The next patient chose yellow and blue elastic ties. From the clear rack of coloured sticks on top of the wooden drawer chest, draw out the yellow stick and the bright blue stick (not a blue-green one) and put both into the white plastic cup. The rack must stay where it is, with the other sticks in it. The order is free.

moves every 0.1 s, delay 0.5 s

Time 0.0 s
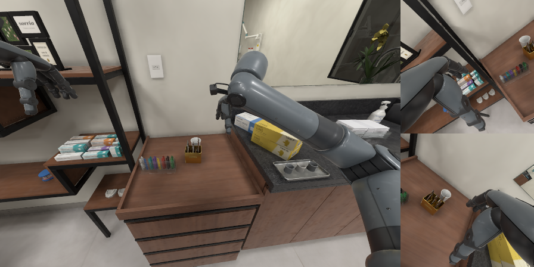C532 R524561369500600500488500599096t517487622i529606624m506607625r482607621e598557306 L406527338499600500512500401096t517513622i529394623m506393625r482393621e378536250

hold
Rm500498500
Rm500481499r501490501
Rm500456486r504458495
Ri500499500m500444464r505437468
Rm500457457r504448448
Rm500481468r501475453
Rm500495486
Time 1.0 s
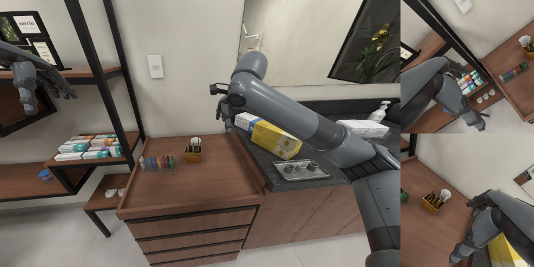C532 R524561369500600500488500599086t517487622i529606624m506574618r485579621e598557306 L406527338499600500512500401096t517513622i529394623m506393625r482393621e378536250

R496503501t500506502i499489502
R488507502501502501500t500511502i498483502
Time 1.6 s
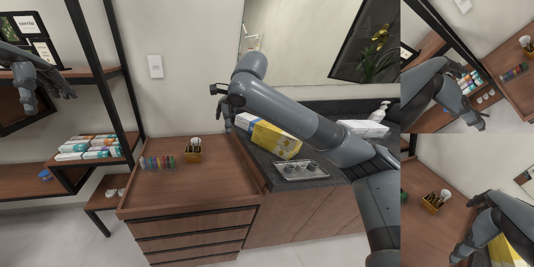C532 R524561369500600500488500599070t517487622i529605624m506544576r487540567e598557306 L406527338499600500512500401096t517513622i529394623m506393625r482393621e378536250

R457528509503506503500t500513500i499488500
R458528509502506504500t500511500i499488500
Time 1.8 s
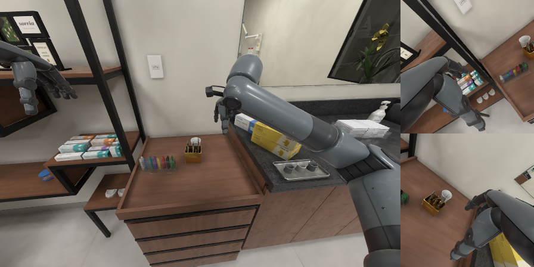C532 R520563370499600501490499599057t517495624i528592626m506544575r487540567e596557307 L406527338499600500512500401096t517513622i529394623m506393625r482393621e378536250

R458527509502506504500t500509500i499488500
R457527509503507504500t500507500i500495500
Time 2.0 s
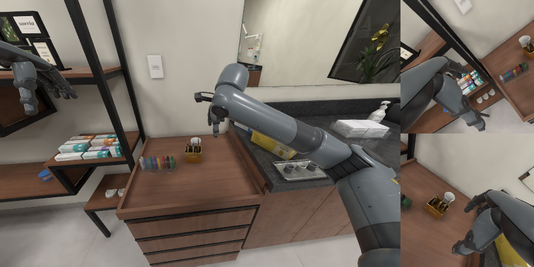C532 R513568372497600501494499600047t517502624i527587625m506544575r487540567e592559310 L406527338499600500512500401096t517513622i529394623m506393625r482393621e378536250

R457528509503507504500t500508500i500494500e466508506
R458528509502506504500t500509500i500497500
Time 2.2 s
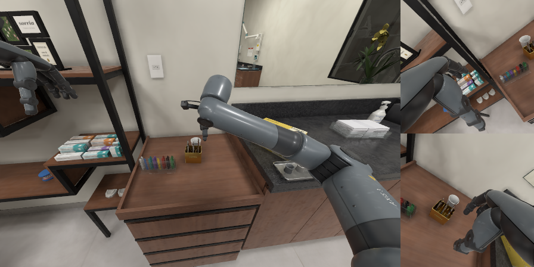C532 R503575374495600503498497600036t517508624i526579625m506544575r487540567e586562313 L406527338499600500512500401096t517513622i529394623m506393625r482393621e378536250

R458528509502506504500t500506499i499490498m500500499r500500499
R458528509503506504500t500501500i500499500m500499500
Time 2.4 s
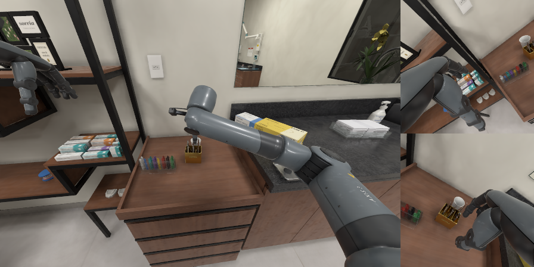C532 R494581376492600505503496600026t517515624i526572625m506544575r487540567e578565316 L406527338499600500512500401096t517513622i529394623m506393625r482393621e378536250

R458528509503507503500t500501500i500499500
R458528509502507503500t501511497i500492497m500500499r500500499
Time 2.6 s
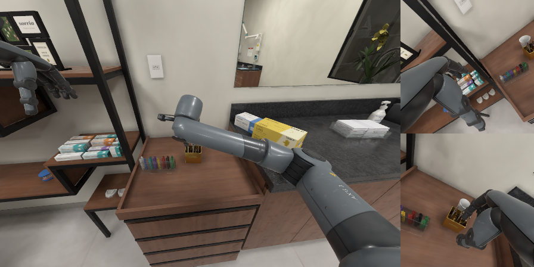C532 R484587378490599507509494599020t517520624i525568625m506544575r487540567e570567318 L406527338499600500512500401096t517513622i529394623m506393625r482393621e378536250

R460526508502506504500t500502500i500502500m500500501r500500501
R465523507503505504500m500500501r500500501
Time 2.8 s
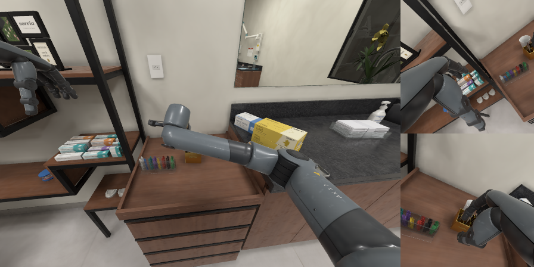C532 R475593380488599508513493599013t517525624i525565625m506544575r487540567e562569319 L406527338499600500512500401096t517513622i529394623m506393625r482393621e378536250

R474517506502504503500m500500501
R483512504501503502500
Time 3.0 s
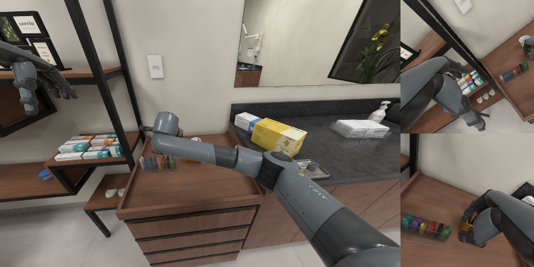C532 R465599382486598511518492598010t517526623i525562624m506544574r487540566e553571319 L406527338499600500512500401096t517513622i529394623m506393625r482393621e378536250

R492507502
R498502501
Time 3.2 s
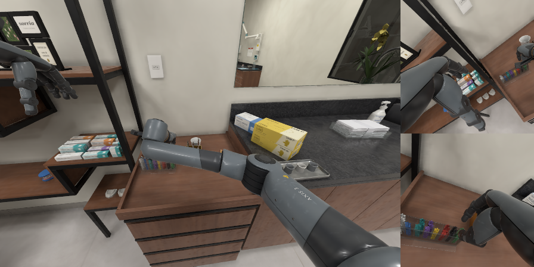C532 R456605384485598513523491597003t517531622i525558623m506544574r487540566e543572317 L406527338499600500512500401096t517513622i529394623m506393625r482393621e378536250

hold
hold
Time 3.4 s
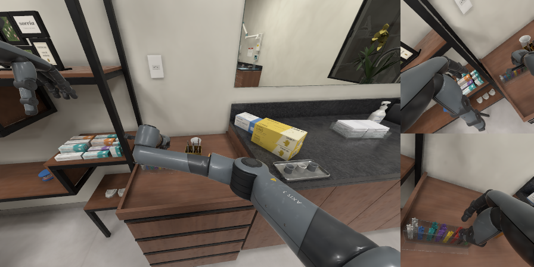C532 R449610385483597515527490596008t517529623i525563624m506543575r487540567e534573315 L406527338499600500512500401096t517513622i529394623m506393625r482393621e378536250

R500501500
R502506499e503500502
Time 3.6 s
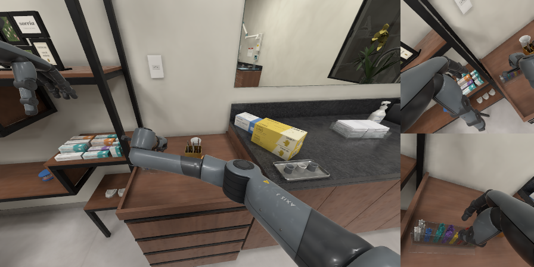C532 R445612386482597515529490595009t517528624i525564625m506544575r487540567e529573313 L406527338499600500512500401096t517513622i529394623m506393625r482393621e378536250

R504512497
R504516498
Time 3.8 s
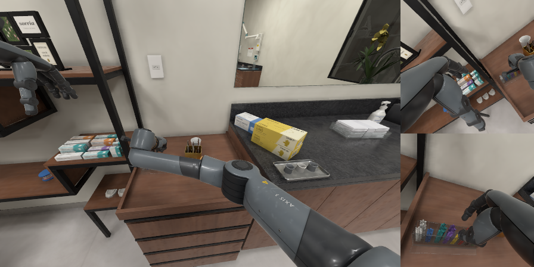C532 R445612386482597516529490595010t517528624i525564625m506544575r487540567e528573313 L406527338499600500512500401096t517513622i529394623m506393625r482393621e378536250

R503518499501501500500
R501514499
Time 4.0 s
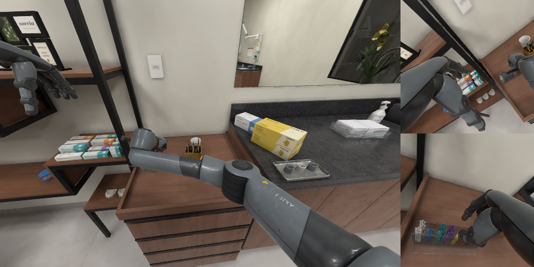C532 R445612386482597516529490595010t517528624i525564625m506544575r487540567e528573313 L406527338499600500512500401096t517513622i529394623m506393625r482393621e378536250

R500508500
R500504500
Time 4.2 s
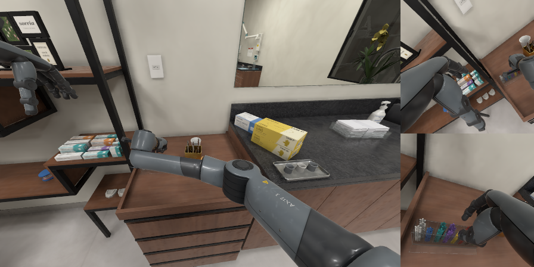C532 R446614386482597516529490595010t517528624i525564625m506544575r487540567e529573313 L406527338499600500512500401096t517513622i529394623m506393625r482393621e378536250

hold
hold
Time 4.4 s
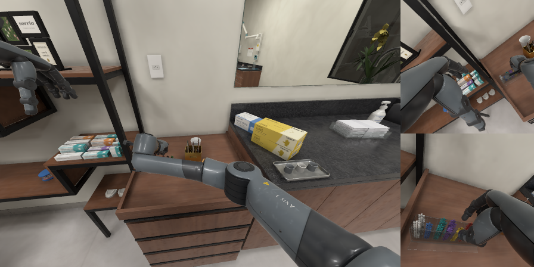C532 R446618386482597516529490595010t517528624i525564625m506544575r487540567e530575313 L406527338499600500512500401096t517513622i529394623m506393625r482393621e378536250

Rt500503500i500498500
Rt500506500i500496500
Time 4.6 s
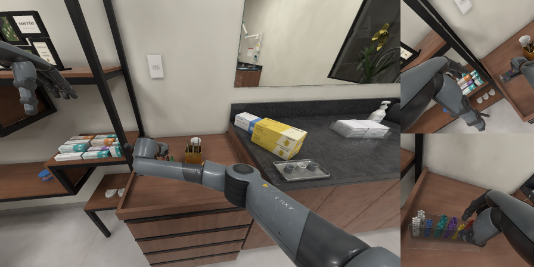C532 R447620385482597517530489595010t517528624i525564625m506544575r487540567e530577312 L406527338499600500512500401096t517513622i529394623m506393625r482393621e378536250

Ri500496500
Rt500505500i500496500
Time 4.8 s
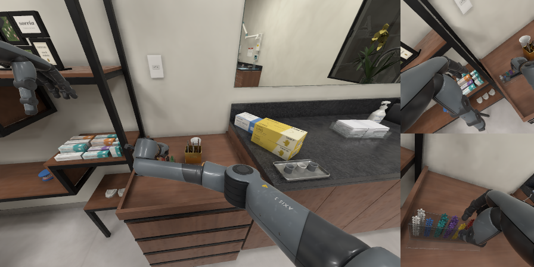C532 R447621386482597517530489595010t517528624i525564625m506544575r487540567e530577312 L406527338499600500512500401096t517513622i529394623m506393625r482393621e378536250

Rt500504500i500496500
Rt500504500i500495500
Rt500504500i500495500
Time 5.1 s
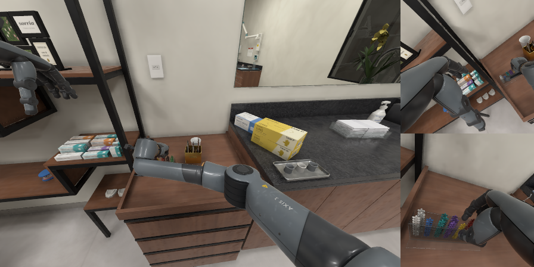C532 R447621386482597517530489595009t517528624i525564625m506544575r487540567e530577312 L406527338499600500512500401096t517513622i529394623m506393625r482393621e378536250

Rt500505500i500495500
Rt500505500i500495500
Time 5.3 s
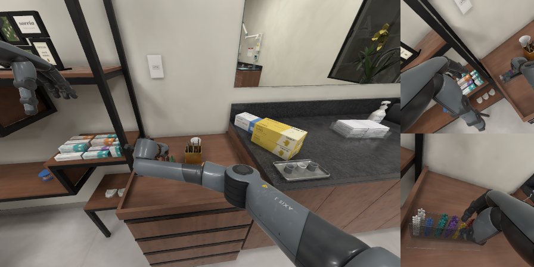C532 R447621386482597517530489595003t517532624i525561625m506544575r487540567e530577312 L406527338499600500512500401096t517513622i529394623m506393625r482393621e378536250

Rt500502500
Rt501504498i500495498m500500499r500500499
